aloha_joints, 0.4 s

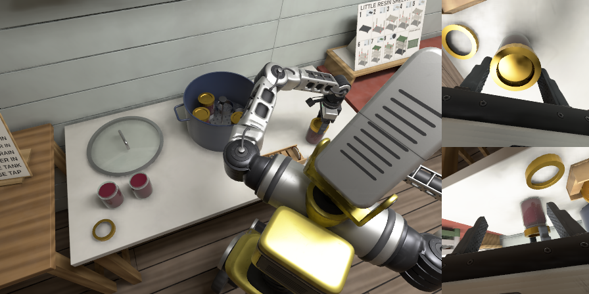R joints 76 38 -95 115 -133 52 -135, 460 -24 102, 46 44 -77, -69 72 0, 96. L joints 98 17 -116 67 -73 72 160, 545 108 106, 0 0 -100, 91 41 0, 73. Torso joints 352. Base. Camera -290 72 931, 49 31 -81, 55 -83 2
[1.712, 0.292, -2.022, 1.162, -1.271, 1.260, 2.786, 0.67, 1.325, 0.666, -1.651, 2.007, -2.318, 0.907, -2.348, 0.87, 0.352, 0.000, 0.000, 0.000]

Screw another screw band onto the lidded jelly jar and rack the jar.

[1.695, 0.297, -1.999, 1.162, -1.295, 1.268, 2.489, 0.59, 1.326, 0.666, -1.651, 2.005, -2.315, 0.906, -2.350, 0.87, 0.352, 0.000, 0.000, 0.000]
